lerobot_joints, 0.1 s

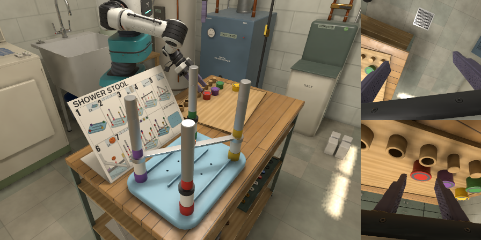R joints 84 20 -124 122 27 -92 132, 448 -119 72, 69 -16 -71, 22 97 0, 58. L joints -30 129 41 104 123 -86 36, 420 308 340, 0 0 -100, 0 100 0, 128. Torso joints 393. Base. Camera 504 -1269 618, -12 82 -55, 99 15 0
{"right_j1.pos": 84.4, "right_j2.pos": 20.3, "right_j3.pos": -124.4, "right_j4.pos": 122.4, "right_j5.pos": 27.3, "right_j6.pos": -91.5, "right_j7.pos": 131.6, "right_grip.pos": 45, "left_j1.pos": -30.4, "left_j2.pos": 129.5, "left_j3.pos": 41.4, "left_j4.pos": 103.6, "left_j5.pos": 123.3, "left_j6.pos": -86.0, "left_j7.pos": 36.3, "left_grip.pos": 100, "t1.pos": 393.3, "forward.pos": 0.0, "left.pos": 0.0, "turn_left.pos": 0.0}

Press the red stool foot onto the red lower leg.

{"right_j1.pos": 82.9, "right_j2.pos": 20.3, "right_j3.pos": -124.9, "right_j4.pos": 118.7, "right_j5.pos": 26.0, "right_j6.pos": -89.1, "right_j7.pos": 130.9, "right_grip.pos": 45, "left_j1.pos": -30.4, "left_j2.pos": 129.5, "left_j3.pos": 41.4, "left_j4.pos": 103.6, "left_j5.pos": 123.3, "left_j6.pos": -86.0, "left_j7.pos": 36.3, "left_grip.pos": 100, "t1.pos": 393.3, "forward.pos": 0.0, "left.pos": 0.0, "turn_left.pos": 0.0}
